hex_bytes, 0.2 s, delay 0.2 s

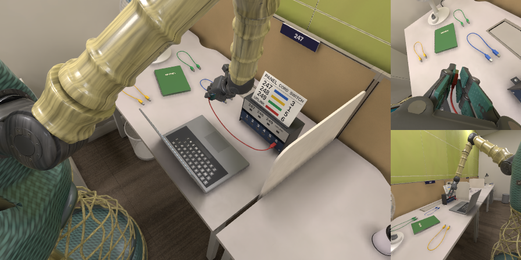R 76 711 770, -34 75 57, 88 46 -7, 13. Base. Camera 895, 1 78 63, 100 -1 0

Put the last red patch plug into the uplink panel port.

7849066DF65D898970F11800800800
